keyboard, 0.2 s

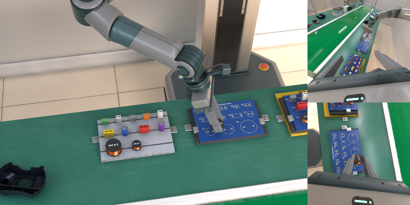R 172 1241 935, 37 92 -12, -14 -7 -99, 33. L 576 994 1061, -76 58 -31, -54 -29 79, 128. Base. Camera 1306, -1 77 63, 100 2 0

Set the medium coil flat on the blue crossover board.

R> d12 f4 w5 k1 e2 l8 x33
